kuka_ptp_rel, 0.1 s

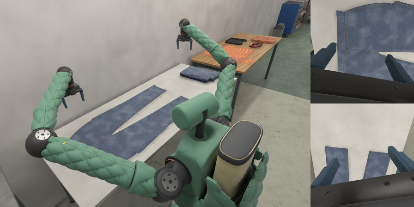R joints 145 65 -119 67 -87 116 -113, 690 -790 433, 4 -13 -99, -95 -32 0, 107. L joints 121 36 -105 80 114 -98 38, 864 220 304, 0 0 -100, -8 -100 0, 107. Torso joints 449. Base. Camera -236 599 955, 57 -60 -56, -74 -67 -5

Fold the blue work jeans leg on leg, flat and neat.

R: PTP_REL {A1 -0.72, A2 -0.14, A3 0.10, A4 0.39, A5 0.48, A6 -0.33, A7 1.12}
R: GRIP(105.0)
L: PTP_REL {A1 -0.44, A2 0.14, A3 0.31, A4 -0.01, A5 -0.44, A6 0.00, A7 -2.62}
L: GRIP(104.0)
